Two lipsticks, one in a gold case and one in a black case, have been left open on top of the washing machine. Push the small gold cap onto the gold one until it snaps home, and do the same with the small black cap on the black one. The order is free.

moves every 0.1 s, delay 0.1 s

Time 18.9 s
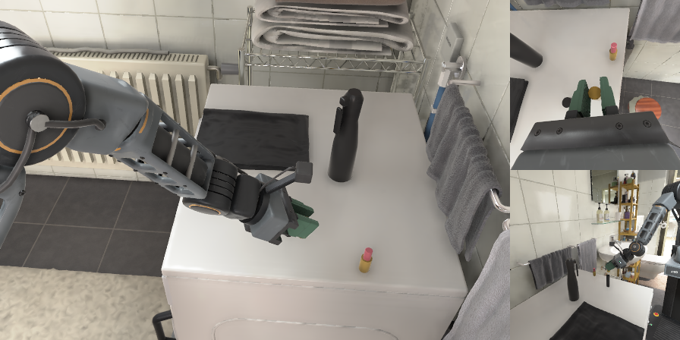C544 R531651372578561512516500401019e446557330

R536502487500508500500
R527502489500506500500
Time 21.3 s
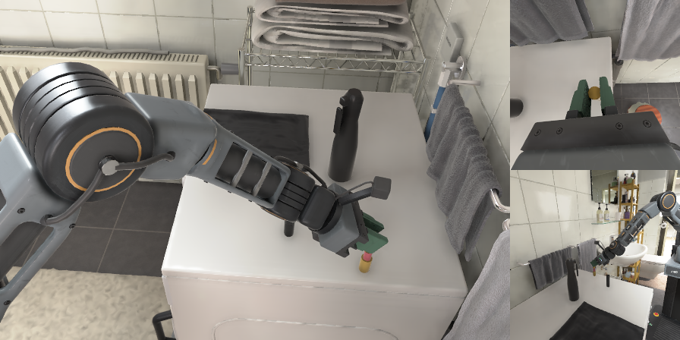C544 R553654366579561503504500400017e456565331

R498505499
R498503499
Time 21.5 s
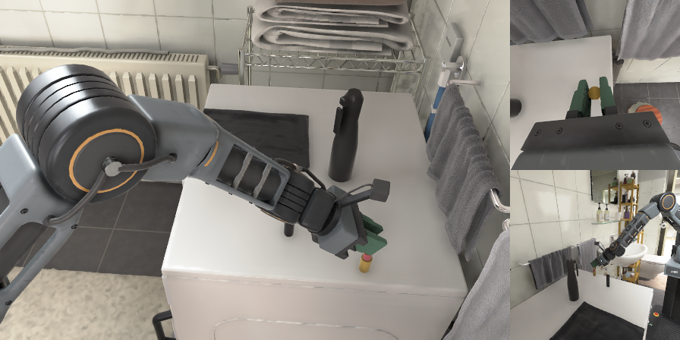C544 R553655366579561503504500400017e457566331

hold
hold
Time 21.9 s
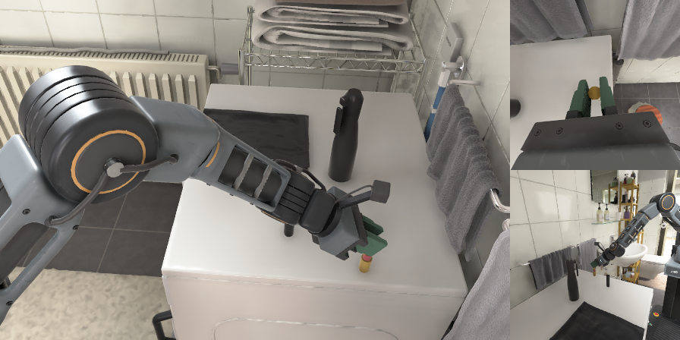C544 R554656366580561503504500400017e457566331

R497511500
R497510499
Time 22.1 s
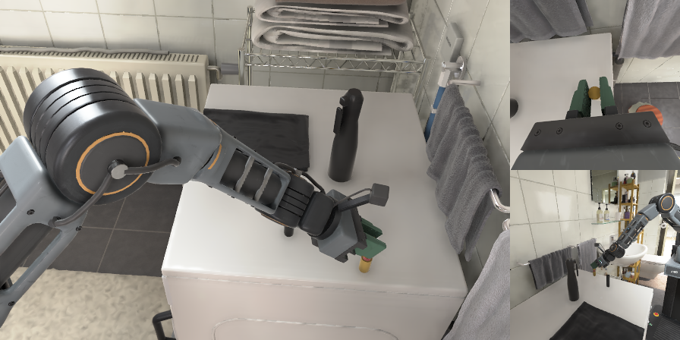C544 R553658366579561503504500400017e458567331

R497511499
R498513499
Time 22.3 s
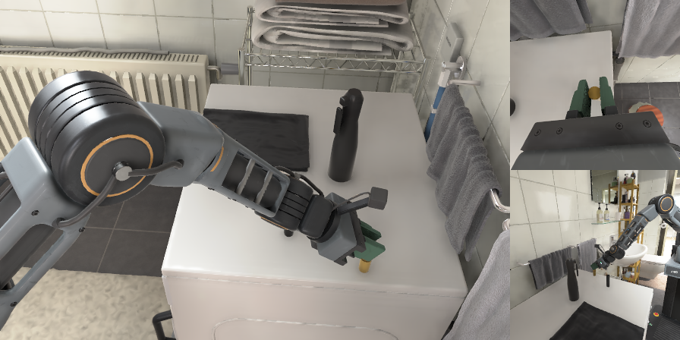C544 R553660366580561503504500400017e458568332

R497516500
R497520500
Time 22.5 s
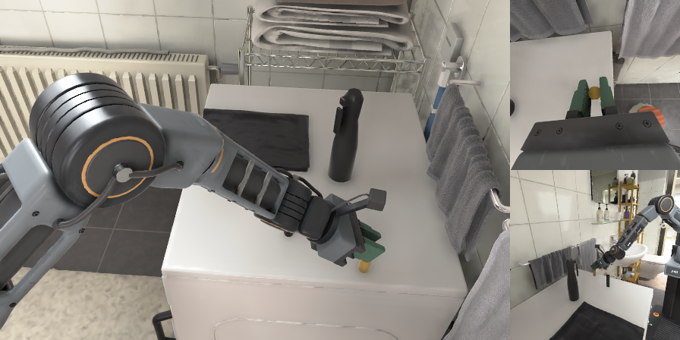C544 R553660366580559503504500400017e459569332

R498522500
R498524499
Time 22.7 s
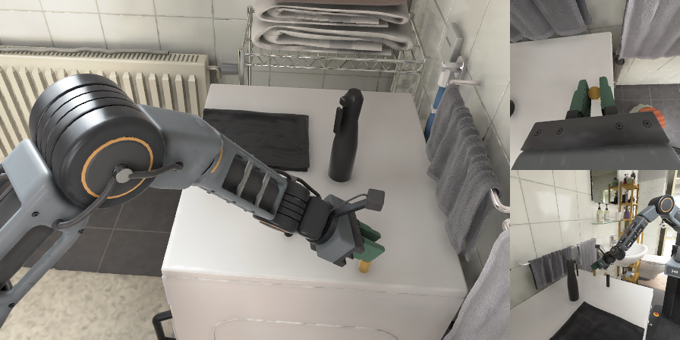C544 R553660366581558503503500400017e459569333

R498524499
hold
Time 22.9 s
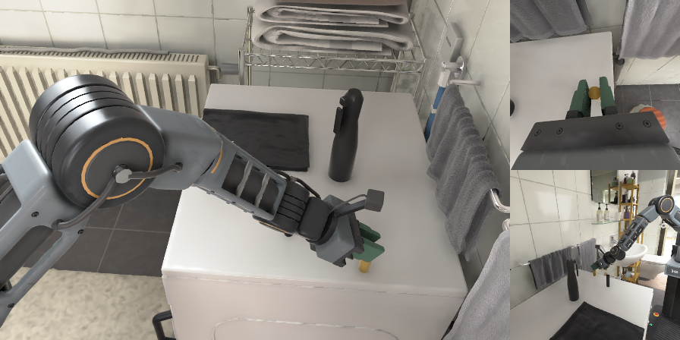C544 R553660366581558503504500400017e459570333

hold
R498517499
R498510499
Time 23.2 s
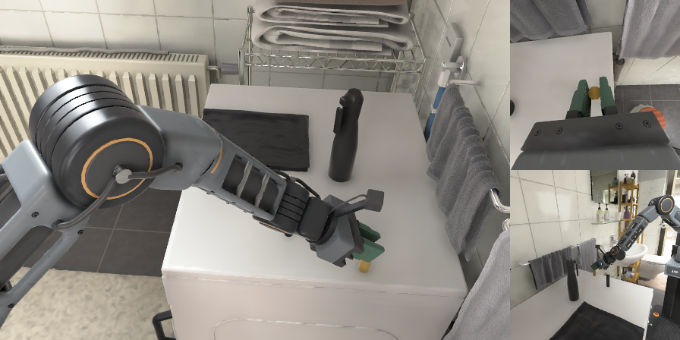C544 R553660366581558503504500400017e459570333

R498503499
R497498499
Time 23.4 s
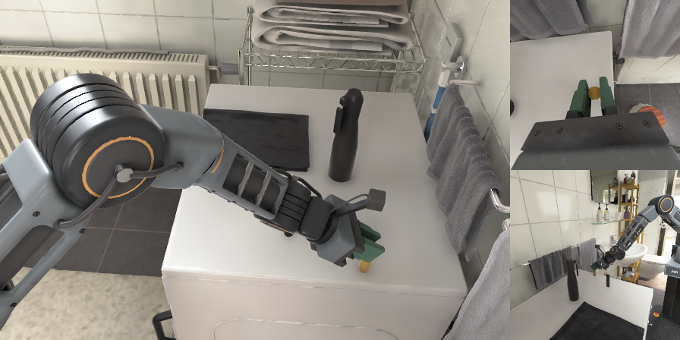C544 R553660366580560503504500400017e459569332

R497497500
R497497500
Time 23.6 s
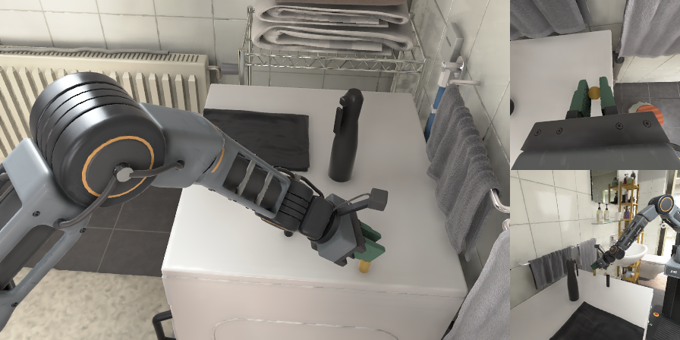C544 R553659366579561503504500400017e458568332

hold
hold
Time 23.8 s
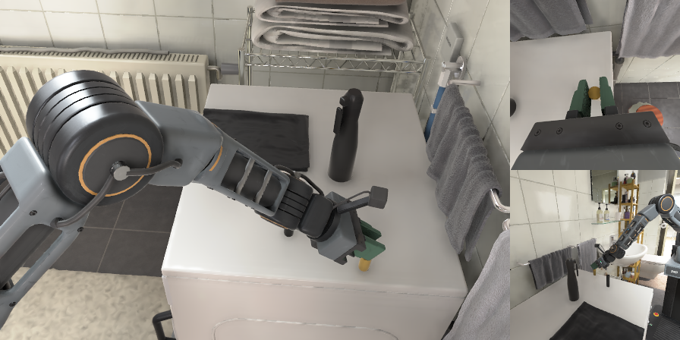C544 R553659366579561503504500400017e458568332

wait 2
R498504500
R498507500500500500516
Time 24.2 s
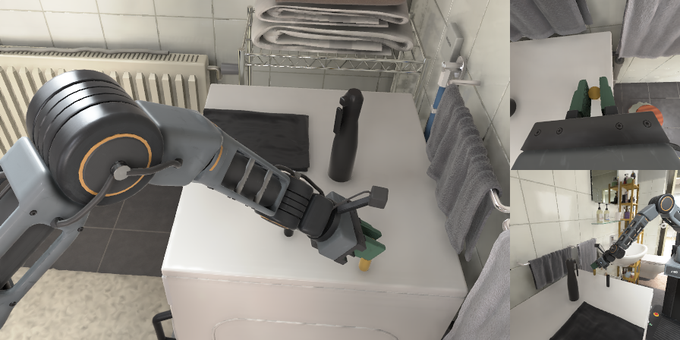C544 R553659366579561503504500400017e458568332

hold
hold
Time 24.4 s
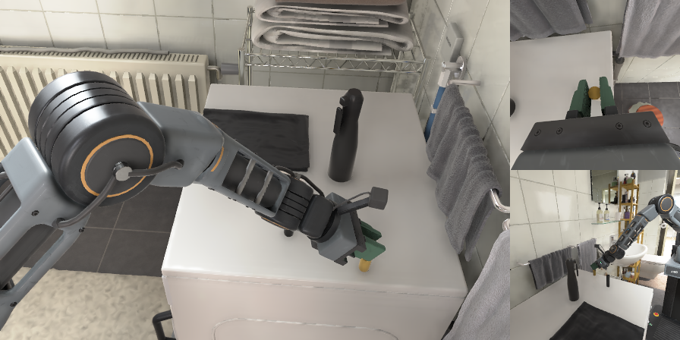C544 R553660366579561503504500400017e459569332

hold
hold
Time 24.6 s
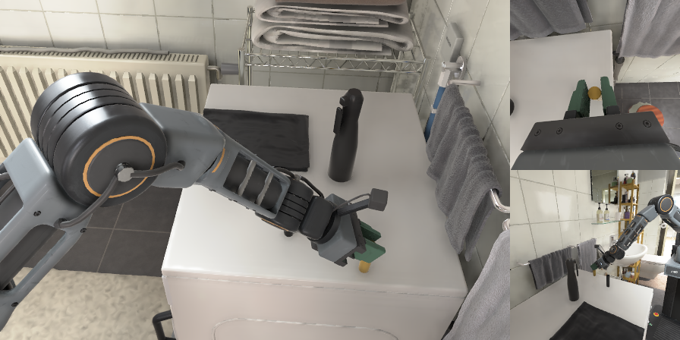C544 R553660366579561503504500400025e459569332

hold
hold
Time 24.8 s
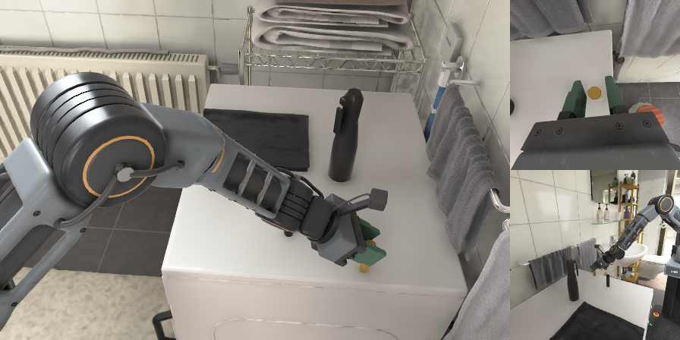C544 R553660366579561503504500400033e459569332

hold
R496498499
R494492499
R489483499
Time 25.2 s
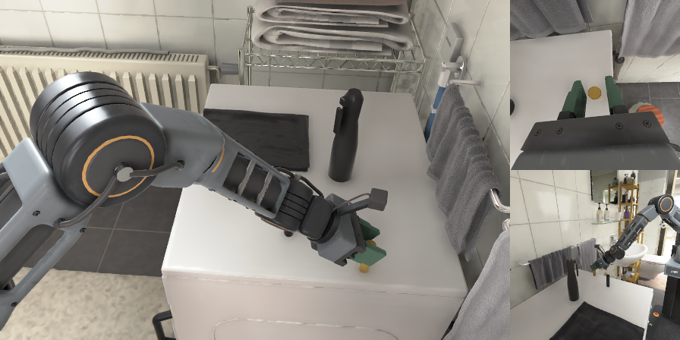C544 R553659366579561503504500400033e458568332

R484476499499500500536
R479470499
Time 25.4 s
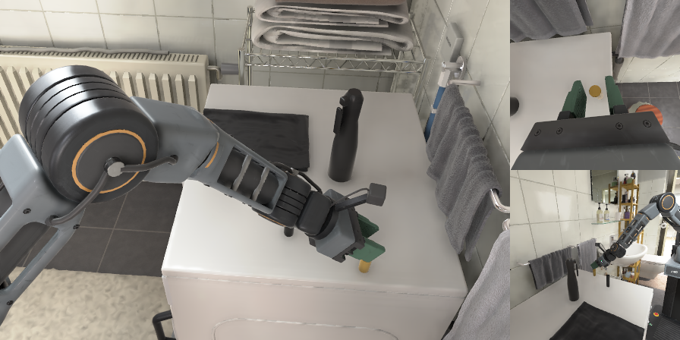C544 R552656366580561503504500400033e456565331

R475466499500500500500
R475468499
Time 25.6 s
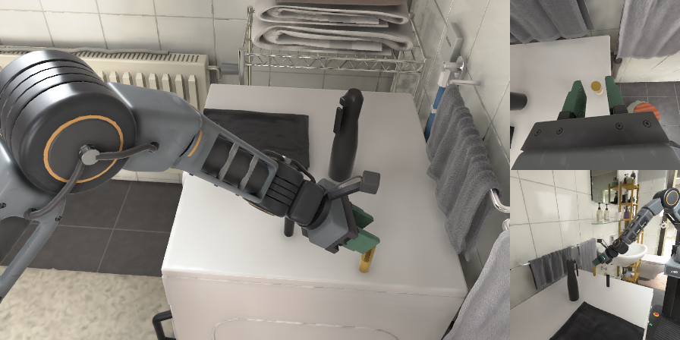C544 R548649366580560503504499400035e452560329

R478475500
R484484500
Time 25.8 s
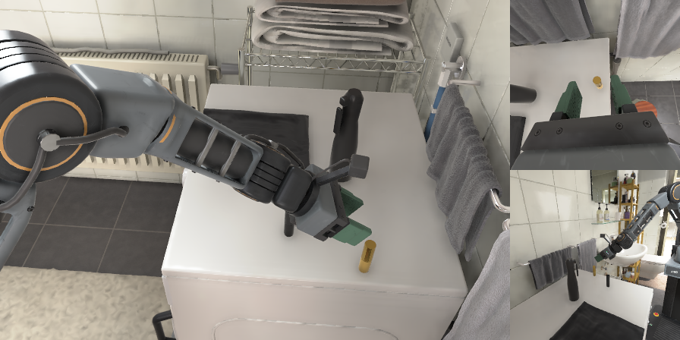C544 R543641366580560503504500400053e446555326

R490491500
R494497500
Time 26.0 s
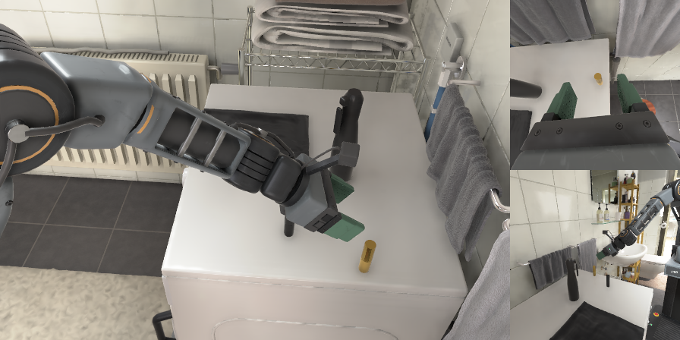C544 R539636366580560503504500400069e442551324

hold
hold
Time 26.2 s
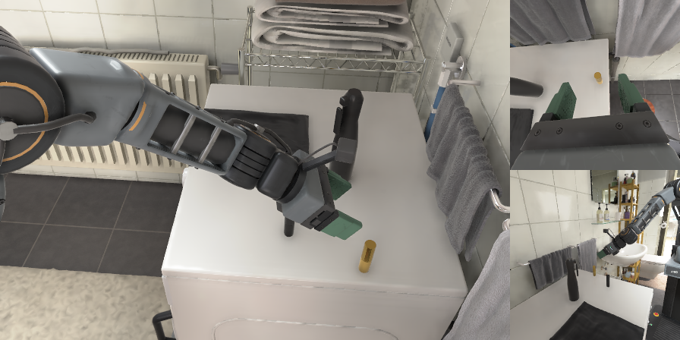C544 R538636366580560503504500400069e441551324

hold
hold
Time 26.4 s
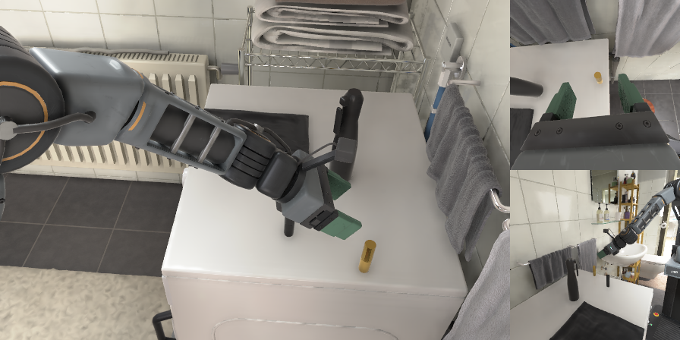C544 R538636366580560503504500400069e441551324

hold
hold
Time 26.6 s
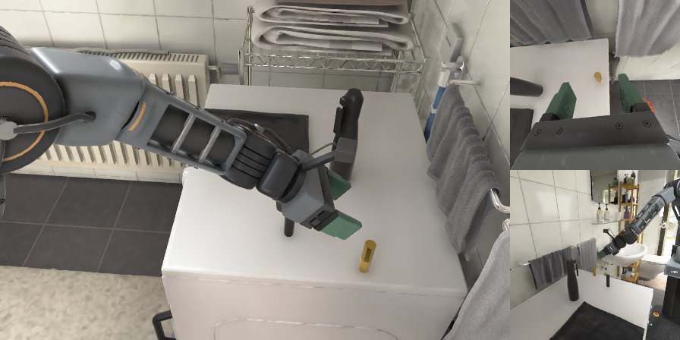C544 R538636366580560503504500400069e441551324

hold
hold
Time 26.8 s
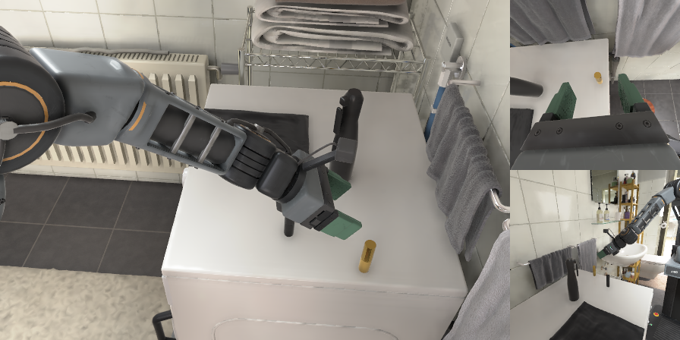C544 R538636366580560503504500400069e441551324

hold
hold
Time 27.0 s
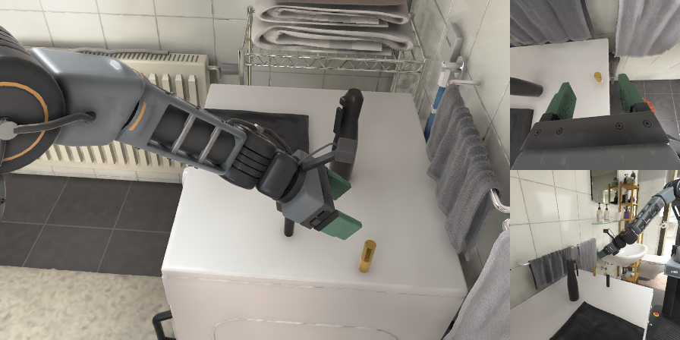C544 R538636366580560503504500400069e442551324

done
